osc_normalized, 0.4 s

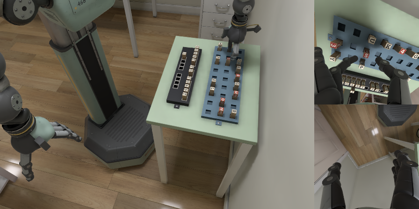R 392 -466 233, 0 0 -100, 0 100 0, 126, tips 0 -75 145, 23 74 147, 0 74 147, -23 74 147. L 559 325 73, 0 0 -100, 59 -81 0, 43, tips 0 31 145, 23 -101 131, 0 -29 147, -23 -102 129. Base. Camera 811 -484 803, -40 44 -81, 80 59 -7

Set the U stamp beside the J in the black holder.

[0.000, -0.002, -0.001, 0.000, 0.000, 0.000, -1.00, 0.000, 0.000, 0.000, 0.000, 0.000, 0.000, 0.000, 0.000, 0.000, 0.000, 0.000, 0.000, 0.203, 0.080, -0.044, 0.006, -0.004, -0.350, 0.32, 0.000, 0.000, 0.000, 0.000, 0.000, 0.000, 0.000, 0.000, 0.000, 0.000, 0.000, 0.000, 0.000, 0.000, 0.000]
